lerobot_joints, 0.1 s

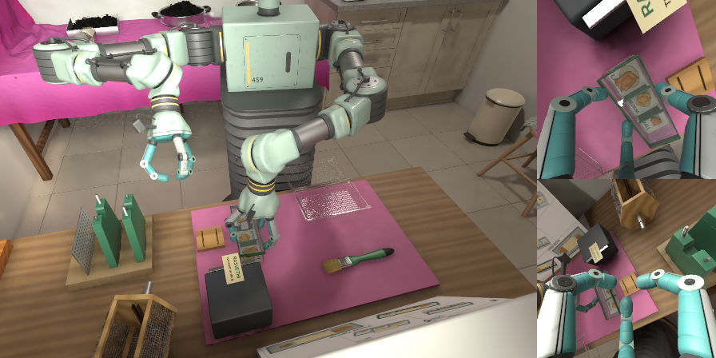R joints 103 64 -94 136 -146 89 18, 498 -263 199, 66 7 -74, -62 -51 -60, 31, tips 0 -23 133, 20 12 133, -20 12 132. L joints 91 -1 -99 67 -114 90 -42, 554 -94 52, 7 -10 -99, 9 -99 10, 70, tips 0 53 146, 33 -20 146, -34 -19 146. Torso joints 302. Base. Camera 1051 -126 688, -73 9 -67, 12 99 1
{"right_j1.pos": 103.3, "right_j2.pos": 64.1, "right_j3.pos": -94.4, "right_j4.pos": 136.2, "right_j5.pos": -146.3, "right_j6.pos": 89.4, "right_j7.pos": 18.5, "right_grip.pos": 22, "right_thumb_x.pos": 0.0, "right_thumb_y.pos": -23.3, "right_thumb_z.pos": 132.9, "right_index_x.pos": 20.4, "right_index_y.pos": 11.6, "right_index_z.pos": 132.6, "right_middle_x.pos": -20.1, "right_middle_y.pos": 11.7, "right_middle_z.pos": 132.4, "left_j1.pos": 90.5, "left_j2.pos": -1.5, "left_j3.pos": -98.7, "left_j4.pos": 67.4, "left_j5.pos": -114.5, "left_j6.pos": 89.6, "left_j7.pos": -42.3, "left_grip.pos": 49, "left_thumb_x.pos": 0.0, "left_thumb_y.pos": 52.5, "left_thumb_z.pos": 146.4, "left_index_x.pos": 32.6, "left_index_y.pos": -19.5, "left_index_z.pos": 145.9, "left_middle_x.pos": -34.1, "left_middle_y.pos": -18.7, "left_middle_z.pos": 145.9, "t1.pos": 301.8, "forward.pos": 0.0, "left.pos": 0.0, "turn_left.pos": 0.0}

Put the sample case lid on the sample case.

{"right_j1.pos": 103.3, "right_j2.pos": 64.0, "right_j3.pos": -94.4, "right_j4.pos": 136.2, "right_j5.pos": -146.4, "right_j6.pos": 89.5, "right_j7.pos": 18.5, "right_grip.pos": 22, "right_thumb_x.pos": 0.0, "right_thumb_y.pos": -23.2, "right_thumb_z.pos": 132.9, "right_index_x.pos": 20.8, "right_index_y.pos": 11.8, "right_index_z.pos": 132.8, "right_middle_x.pos": -20.2, "right_middle_y.pos": 11.9, "right_middle_z.pos": 132.3, "left_j1.pos": 90.9, "left_j2.pos": -4.1, "left_j3.pos": -100.0, "left_j4.pos": 62.9, "left_j5.pos": -113.9, "left_j6.pos": 91.1, "left_j7.pos": -44.9, "left_grip.pos": 39, "left_thumb_x.pos": 0.0, "left_thumb_y.pos": 36.5, "left_thumb_z.pos": 144.7, "left_index_x.pos": 24.7, "left_index_y.pos": -6.4, "left_index_z.pos": 142.6, "left_middle_x.pos": -32.5, "left_middle_y.pos": -11.5, "left_middle_z.pos": 144.8, "t1.pos": 301.8, "forward.pos": 0.0, "left.pos": 0.0, "turn_left.pos": 0.0}
